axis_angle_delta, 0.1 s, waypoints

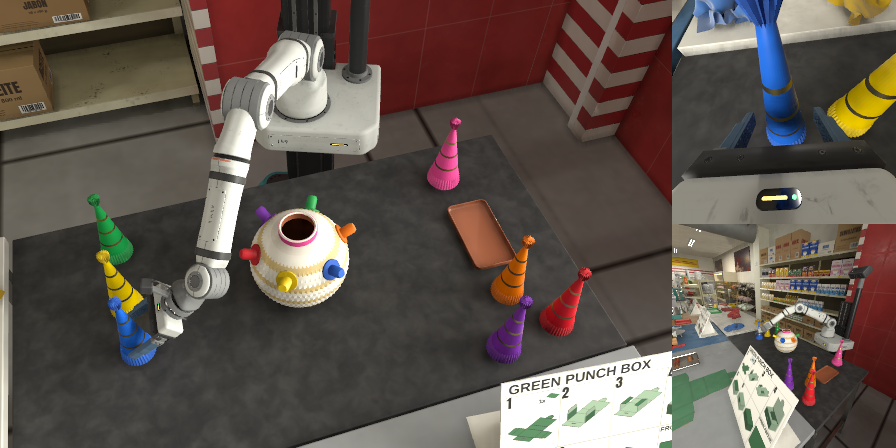R 795 -286 71, 27 -74 -61, -94 -33 -1, 84. Base. Camera 1399 169 1290, -61 -3 -79, -7 100 1

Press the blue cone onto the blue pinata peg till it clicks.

position: 0.4 -1.4 -1.2; rotation: 0.69 0.66 0.30 0.6; gripper: 7.2
